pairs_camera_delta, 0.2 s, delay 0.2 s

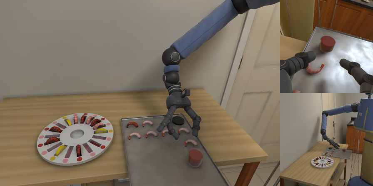R 188 157 745, 16 86 -49, -94 -2 -35, 96, tips 0 -35 175, 15 124 157, -15 43 178. Base. Camera 567, 3 -87 -49

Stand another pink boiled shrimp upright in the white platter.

position x=+26 y=+21 z=+16 rotation rx=-5.5 ry=+6.5 rz=+2.3 grip=+1 thumb thumb_x=+0 thumb_y=-1 thumb_z=+1 index index_x=+0 index_y=+2 index_z=-2 middle middle_x=+0 middle_y=+0 middle_z=+0 | base forward=+0 left=+0 turn_left=+0.0
